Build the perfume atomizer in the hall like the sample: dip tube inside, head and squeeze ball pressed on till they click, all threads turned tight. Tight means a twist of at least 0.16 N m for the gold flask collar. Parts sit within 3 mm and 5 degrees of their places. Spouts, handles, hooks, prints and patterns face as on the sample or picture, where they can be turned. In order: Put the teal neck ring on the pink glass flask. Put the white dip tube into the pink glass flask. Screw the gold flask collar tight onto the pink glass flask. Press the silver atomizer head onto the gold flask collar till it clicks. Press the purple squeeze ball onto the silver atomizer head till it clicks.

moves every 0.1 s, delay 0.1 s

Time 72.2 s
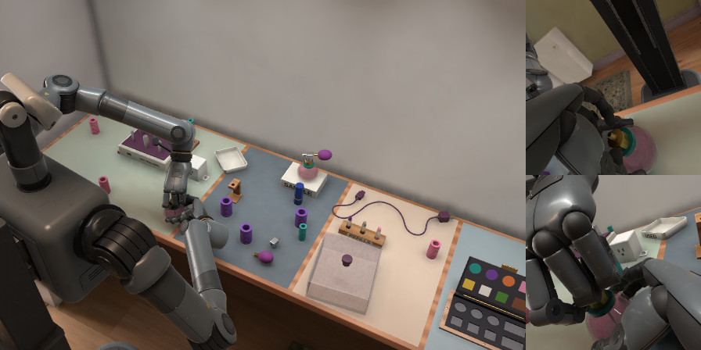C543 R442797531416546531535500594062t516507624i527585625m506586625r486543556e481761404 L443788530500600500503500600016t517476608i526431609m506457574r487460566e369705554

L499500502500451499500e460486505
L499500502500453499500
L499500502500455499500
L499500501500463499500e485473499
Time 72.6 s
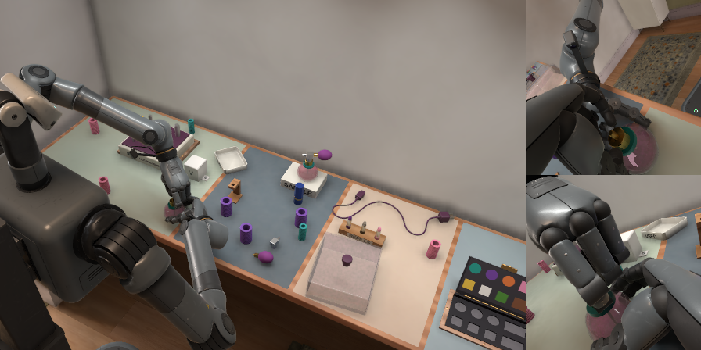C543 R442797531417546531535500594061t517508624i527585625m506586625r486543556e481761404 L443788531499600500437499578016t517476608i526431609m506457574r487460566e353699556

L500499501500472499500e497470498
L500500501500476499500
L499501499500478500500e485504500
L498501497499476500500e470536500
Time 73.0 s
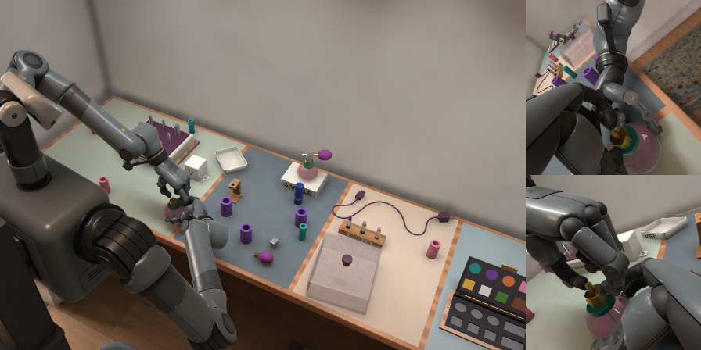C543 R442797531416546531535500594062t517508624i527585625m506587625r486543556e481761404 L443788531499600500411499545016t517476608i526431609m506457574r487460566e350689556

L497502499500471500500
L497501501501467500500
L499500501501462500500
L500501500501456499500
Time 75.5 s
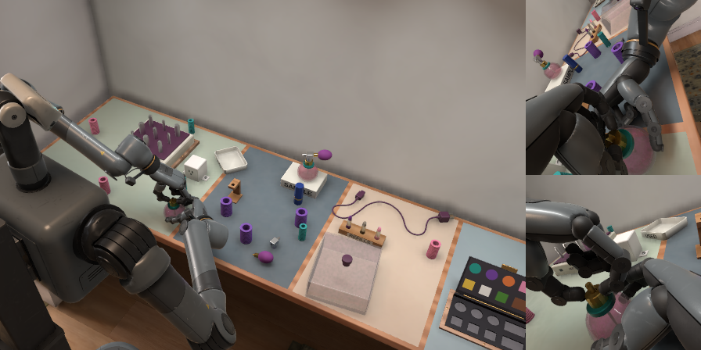C543 R442797531417546531535500594062t517508623i527585625m506586625r486543556e481761404 L442788530499600500400499508009t518473607i525437609m506456571r487460563e336709554

L502498501500530500500t501488495m500500497r500500497
L502498502501527500500m500500497r500500497e530463501
L501498502500525500500i499514492m500500497e519487500
L501499500500525500500t502486494i499516491m500500497r500499498e506514501
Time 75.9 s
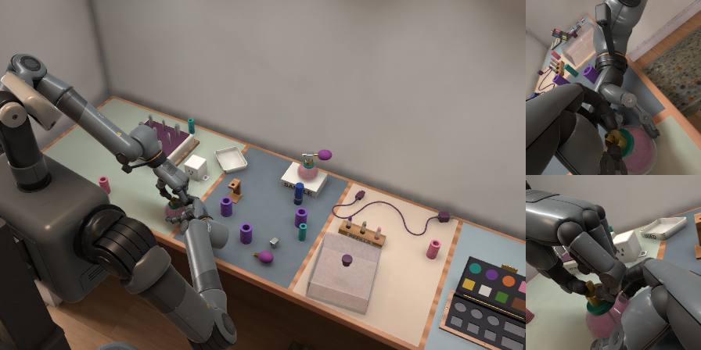C543 R442797531417546531535501594062t518508623i527586625m506587625r486543556e481761404 L442788530500600500413500549009t518472607i525437609m506456567r487460559e347692556

Rt499519498i500489499m499489498e499499500 L500499498500528500500e501531502
Ri500490499m499489498 L500499498500537501500
Ri500490499m499489498 L501499498499547501500m500499498r500499499
Ri500490500m499489499 L501499497499552500500
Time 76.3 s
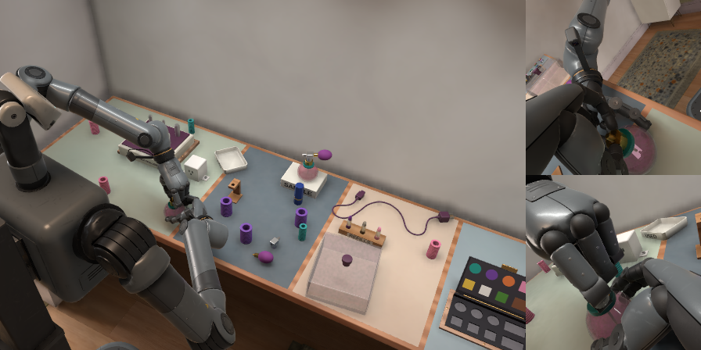C543 R442797531417546531535501594062t517508623i527585625m506587625r486543556e481761404 L442788530500600501445499584009t519472607i525437609m506456565r487459558e350700556

Ri500490500m499489499 L501499497499551500500e540515495
Ri500491500m499489499 L500499497500540500500
Ri500491500m499489499 L500499498500528501500t498485494r500499499
Ri500491500m499490499 L499500499500515501500
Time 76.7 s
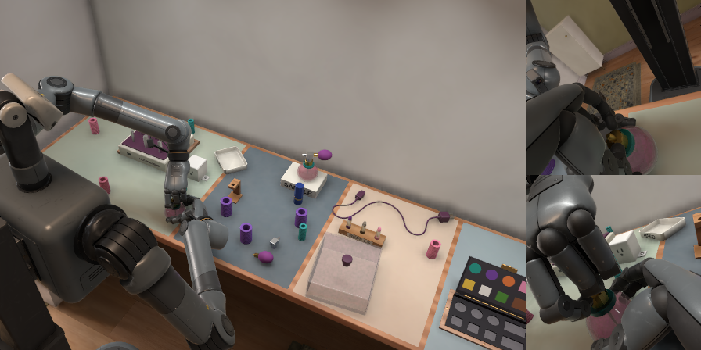C543 R442797531417546532536500593062t517508623i527585625m506586624r486543556e481762404 L443788530501600500505500600010t522473608i525437610m506455563r487458557e364707555

Ri500491500m499490499
Ri500491500m499489499
Ri500491500m499489499
Ri500491500m499489499 L501500499500503500500t498483493i499517490
Ri501491500m499489499 L501500498500511500500t498482492i499518489
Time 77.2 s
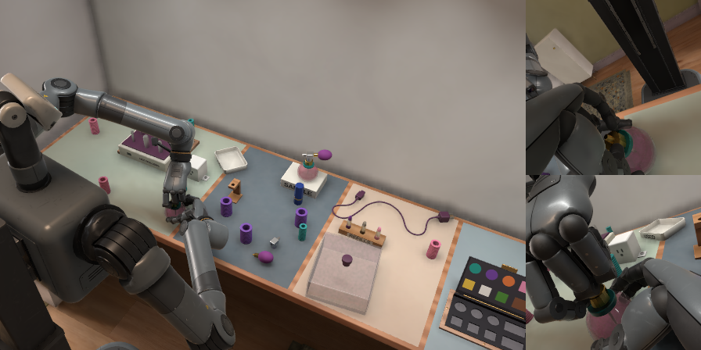C543 R442797531417546531536500593062t517508623i527585625m506586624r486543556e481762404 L442788530500600500513500599010t521473608i525437609m506455563r486457556e367708554

Ri501491500m499489499 L501501498500516501500
Ri501491500m499490499 L501501498500512501500
Ri501491500m499490499
Ri501491500m499490499 L500501499
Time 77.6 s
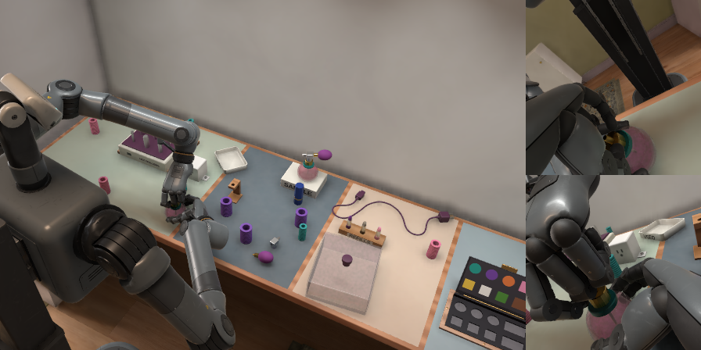C543 R443797531417546532536500593061t517508623i527585625m506586624r486543556e481762404 L442788529500600500528500596010t521473608i525438610m506455563r486457556e371709553

Ri501492500m499490499
Ri501492500m499490499 L501502499500504500500e504496499
Ri501492500m499490499 L501502498500515500500
Ri501492500m499490499 L501502497500524500500
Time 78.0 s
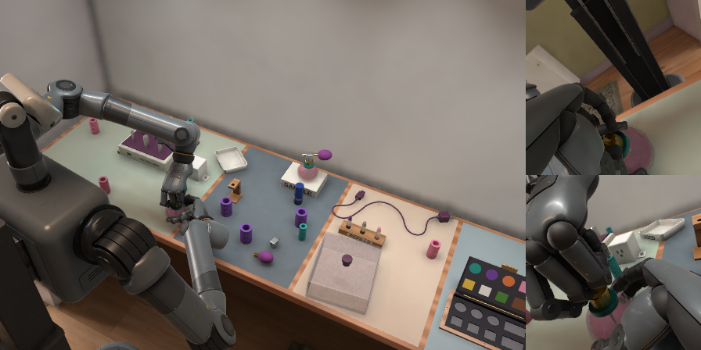C543 R443797531417546532536500593061t517507623i527584625m506586624r486543556e481761404 L442788530500600500530500595008t518472608i525440609m506455563r486457556e371708553

Ri501492499m499490499 L501501497500518501500
Ri501492499m499490499
Ri501493500m499490500
Ri501493500m499491500
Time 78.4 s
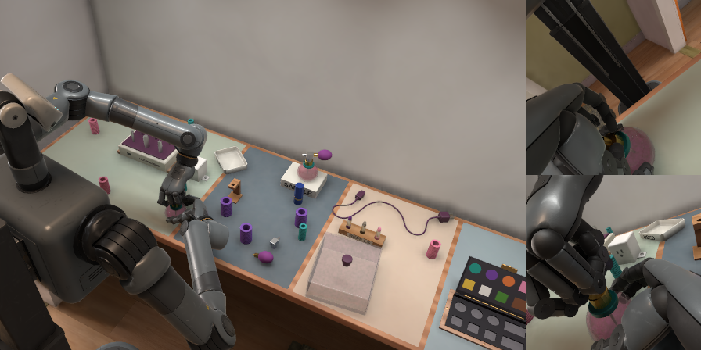C543 R443797531417546532536500593061t517507623i527584624m506586624r486543556e481762404 L442788529500600500550500587008t521472608i525439609m506455563r486457556e376708552

Ri501493500m499491500 L501502498500503500500t498481492i499516490
Rt501521499i501493500m499491499 L502502497500508500500
Ri501494500m499491499 L501501496499511500500t503484493i499508497
Rt503522499i501495500m499492499 L500500495499508501500i499506499
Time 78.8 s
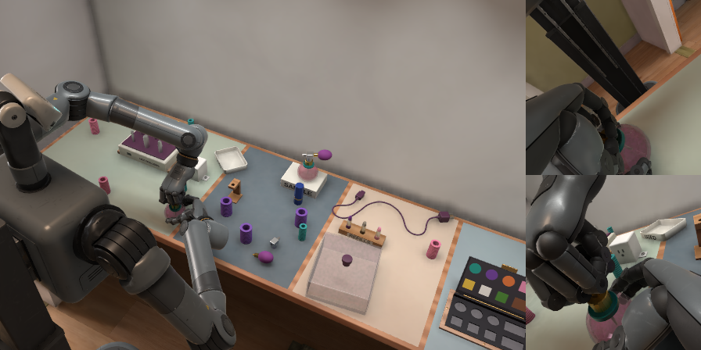C543 R442796531417546531535500594062t515505623i527582625m506585624r486543556e481761404 L442788530500600501554499584000t517464605i524452602m506455563r486457556e377709551

Ri501496500m499493500 L500501496500503501500t502486494i499507498
Rt504523499i501496500m499494500 Lt502484493i499509496
Ri501496500m499494500 Li499510494
Ri501496500m499493500 L500500500500500500500t502483492
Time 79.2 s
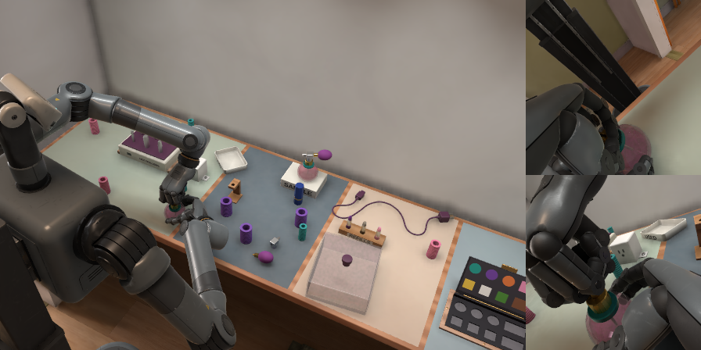C543 R442796531417546531535500594062t515504623i527582625m506584624r486543556e481761404 L442788530500600500560500580000t518463606i524452605m506455563r486457556e378709551

Ri501496500m499493500 Li499511493
Ri501495500m499493499 L500501499t502482491
Li499512492
Lt502482490i499513491
Ri501495500m499493500 L500500500
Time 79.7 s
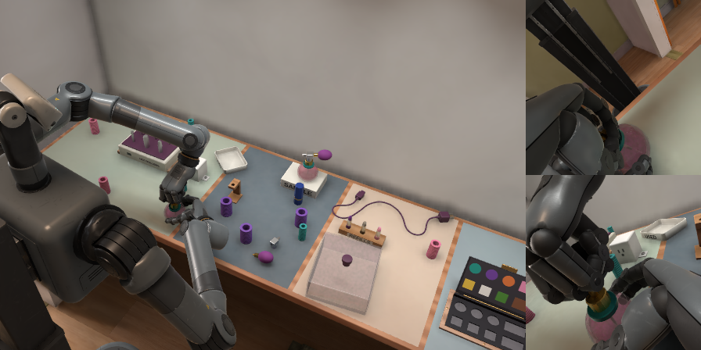C543 R442797531417546531535500594062t516505623i527582625m506584624r486543556e481761404 L442788531500600500559500580000t518461607i524452607m506455563r486457556e378709551

Ri501495500m499493500 Lt503482490i499514490
Rt503523499i501495500m499493500 Lt503483490i499513490
Ri501495500m499493499
Ri501495500m499493499 Li499512489
Ri501494500m499492499 L500500496t502487491i499508491m500500501r500500501
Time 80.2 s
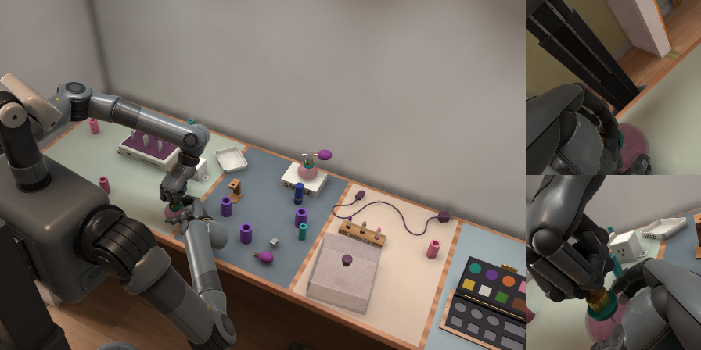C543 R442797531417546531535500594062t517505623i527583625m506585625r486543556e481761404 L442788531500600500560500580000t517461607i524453607m506455563r486457556e378709551

Ri501494499m499492499 L500501492t501499497i501495498m500501505r500501505
Ri501495500m499493500 L500502491t499514500i502480502m500502508
Ri501495500m499493500 Lt499518502i502476503m500500506r500503507
Ri501495500m499493499 Lt498517503i502477505m500500506r500502507
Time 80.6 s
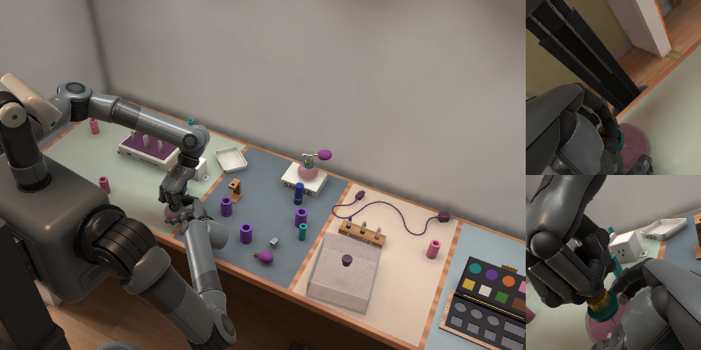C543 R442797531417546531535500594062t516505623i527582624m506584624r486543556e481761404 L442788530500600500559500580000t518465606i524448605m506457568r487458560e378709551

Ri501494500m499492499 Lt500508501i501486502m500499505r500501505
Ri501492499m499490498 L500500500500495500500t500501500i500498501
Rt501520498i501491500m499490499 L500500500500488500500t501498499i500503500
Ri501491500m499490499 L500500501500477500500
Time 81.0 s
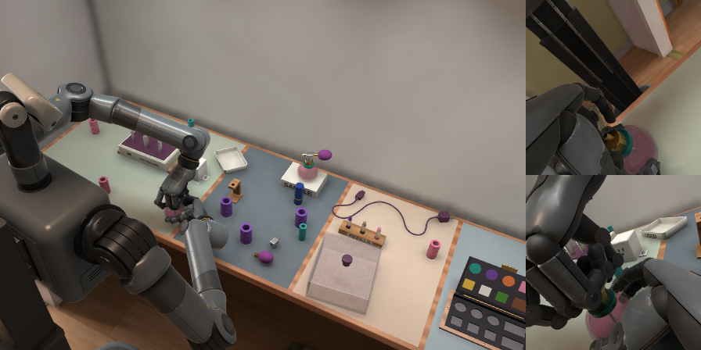C543 R442797531416546531535501594062t518507624i527585625m506586625r486543556e481762404 L442788529500600500558500582022t516479608i526426609m506456574r487460566e378709551

Rt500520498i501491500m499490499 L500500501500465500500e474498509
Ri501491499m499489499 L500500502500458500500i500501499
Ri501491499m499489499 L500499502500456500500t500499500
Ri501491499m499489499 L500499501499461500500i500502500e468494506
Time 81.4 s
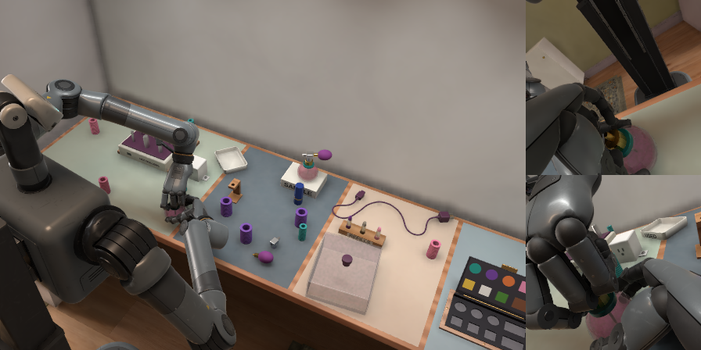C543 R442797531417546531535501594062t518508624i527585625m506587625r486543556e481762404 L443788529500600501515500599018t517478607i526429609m506456575r487460566e368709554

Ri501491500m499489499 L500499501499470499500
Ri501491500m499489499 L500500500500482499500
Ri501491500m499489499 L500501500500492500500
Ri501491499m499489498
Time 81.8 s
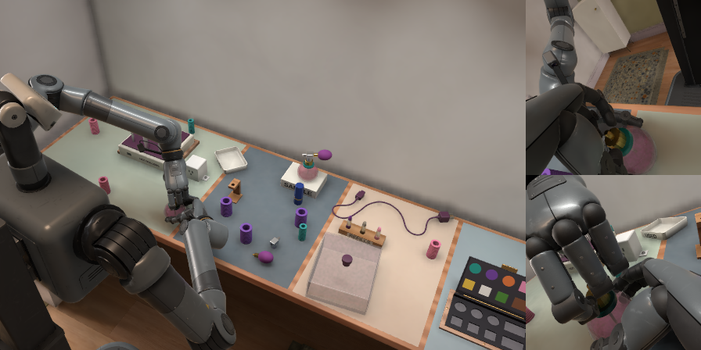C543 R442797531417546531535501594062t518508624i527585625m506587625r486543556e481762404 L442788530500600500470500596017t517477607i526431609m506456575r487460566e357707556

Ri501491499m499489498
Ri501491500m499489499
Ri501492500m499490499 Lt500496500i499505500
Rt500520498i501491500m499490499 L500500499500501500500
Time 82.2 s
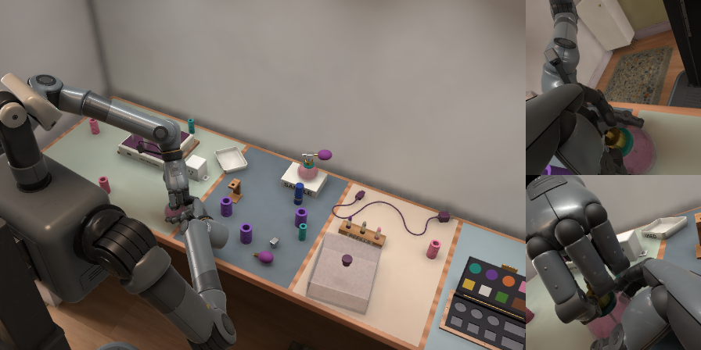C543 R442797531417546531535501594062t517507624i527585625m506586624r486543556e481762404 L443788530500600500469500595017t517477607i526431609m506456575r487460566e357707556

Ri501491499m499489499 Li499505500
Ri501491499m499489499 L500500500500501500500t500497500i500500499
Ri501491499m499489499
Ri501491500m499489499 L500500500t500498500i500499500
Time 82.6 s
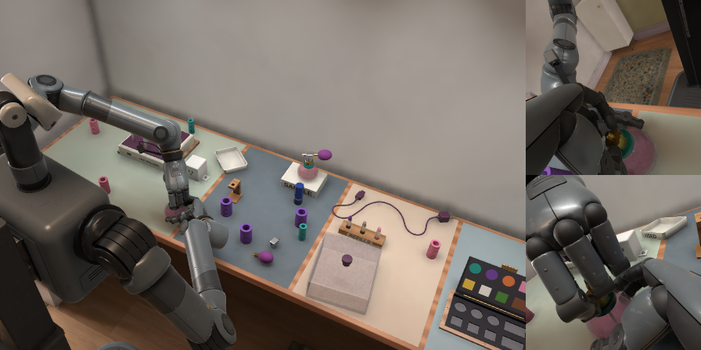C543 R442797531417546531535501594062t517508624i527585625m506587625r486543556e481762404 L443788529500600500470500595010t517473607i526435609m506456575r487460566e357707556

Ri501491500m499489499 L500500499500506500500t500497500
Ri501491500m499489499 L500500499500517500500t500502500
Ri501491500m499489499 L500500499500524500500t501499499i500504498m500500499r500500499e522504497
Ri501491500m499489499 L501500499500527500500m500500498r500500498
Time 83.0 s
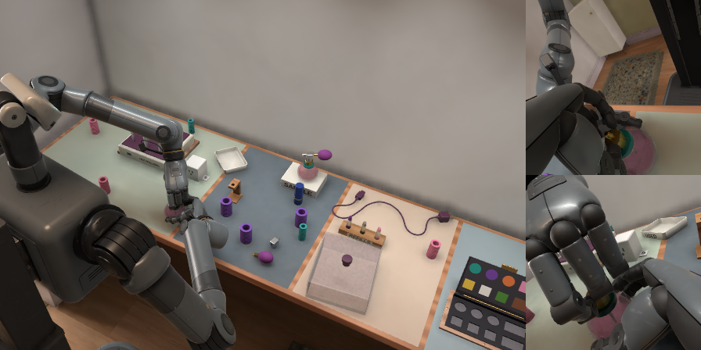C543 R442797531417546531535501594062t517508624i527585625m506587625r486543556e481762404 L442788529500600500481500598009t517471608i526434609m506456575r487460566e359708556

Ri501491500m499489499 L500500499500522500500t501497499m500500497
Ri501491500m499489499 L500500499500511500500t500496499i500504499r500500498
Ri501491500m499489499 Lm500500498
Ri501491499m499489498 Lt500495499i500504499m500500498r500499498
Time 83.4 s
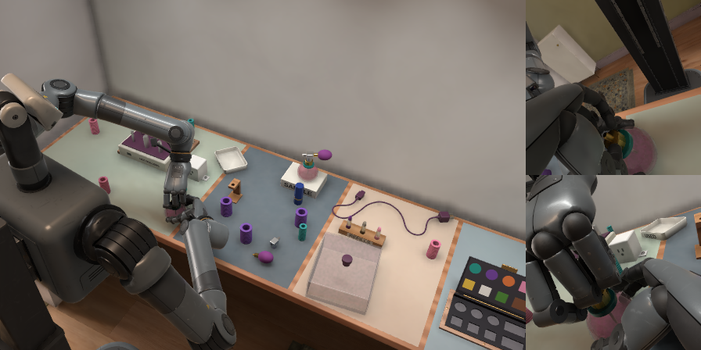C543 R442797531417546531535501594062t517508624i527585625m506587625r486543556e481762404 L443788529500600500510500599009t518472607i526436608m506456572r487460564e366709554

Ri501491499m499489498 Lt500493498i500505498
Ri501491499m499489499 L500501499500508500500i500506498
Ri501491499m499489499 L500501499501523500500t500492497m500500499r500500499e520500495
Ri501491500m499489499 L500501499501526500500i500507497
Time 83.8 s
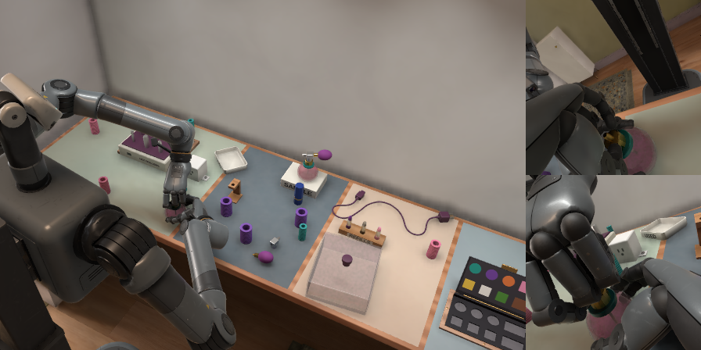C543 R442797531417546531535501594062t517508624i527585625m506587624r486543556e481762404 L442788529500600500514500599009t518471608i526436609m506456570r487459563e367709554

Ri501492500m499489499 L501501499500515500500t499491497i499508497m500500498r500500499
Ri501492500m499490499 Lt499490496i499508496r500500499
Ri501491500m499490499
Ri501491499m499489499 Lt498489495i499510495m500500499r500500499
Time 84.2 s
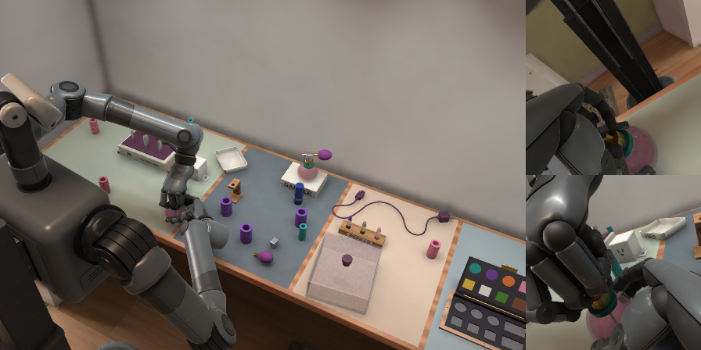C543 R442797531417546531535500594062t517507624i527585625m506587624r486543556e481762404 L443788529500600500537500593009t519471608i526436609m506456569r487459562e373709553

Ri501492499m499489499 L500501499500507500500
Ri501492499m499490499 L499502499500520500500t499488495m500500499r500499498
Ri501492500m499490499 L500502499501522500500e519500494
Ri501492500m499490499 L501502498500513501500t500487495i499510495m500500499
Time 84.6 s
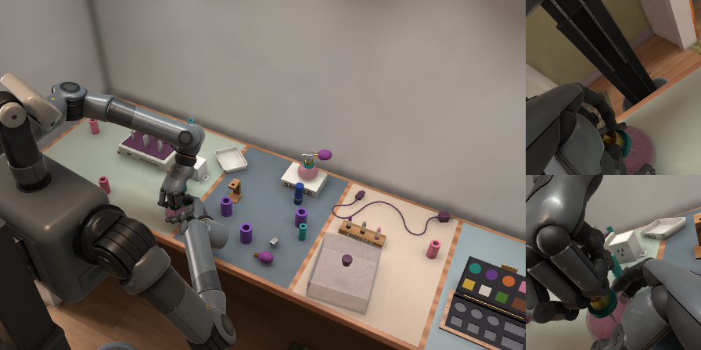C543 R442797531417546531535500594062t517507623i527584624m506586624r486543556e481761404 L442788529500600500548500588008t518471607i525437608m506456568r487459560e375710552

Ri501492500m499490499
Ri501492500m499490499 L500502499500501500500t500486494i499512495m500500499r500500499
Ri501492500m499490499
Ri501493500m499490499 Lt500485493i499513494m500500498
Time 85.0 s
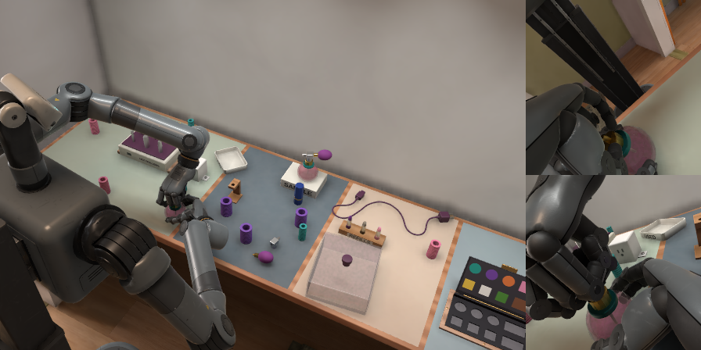C543 R442797531417546531535500594062t517507623i527584624m506586624r486543556e481762404 L442788529500600500557500582008t519471607i525437608m506456567r487458559e378709551

Ri501493500m499490499 L500502498500505500500
Ri501492500m499490500 L500503498500514500500t500483492i499513493r500499499
Ri501492500m499490500 L500503498500515500500
Ri501493500m499491500 Lt499482492i499514493m500499499
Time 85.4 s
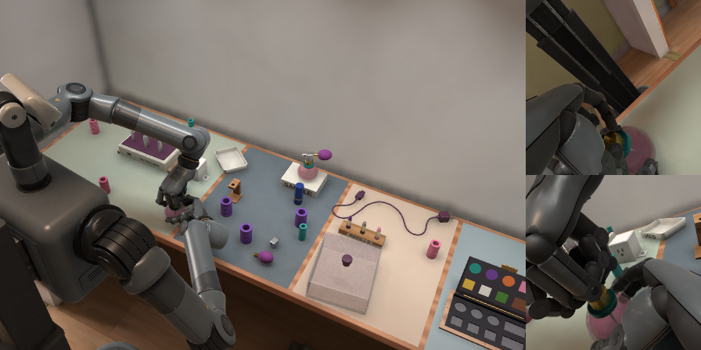C543 R442797531417546531535500594062t517507623i527584625m506586624r486543556e481762404 L442788529500600501564499577008t519471608i525438608m506456565r487458558e379709550

Ri501494500m499491499 L501502498500503500500
Ri501494500m499491499
Ri501493500m499491499
Ri501494500m499492500 L500500500500500500500
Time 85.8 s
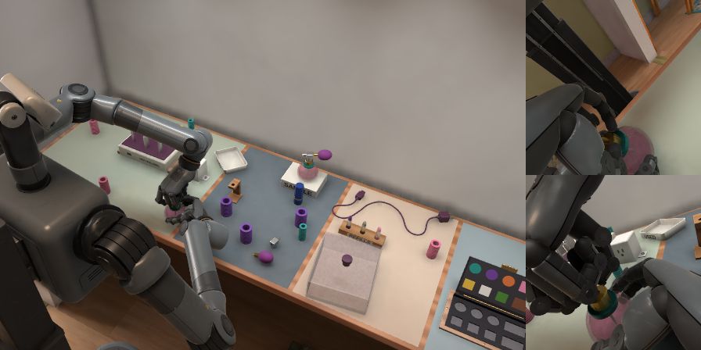C543 R442797531417546531535500594062t517506623i527583625m506585624r486543556e481761404 L442788529500600501569499572006t518470608i525439608m506455564r486457557e380709550

Ri501494500m499492500
Ri501494500m499492500 Lt503481491i499515492r500500499
Ri501494500m499492499 Lt504483491
Ri501495500m499493499 Lt503485492i500506498
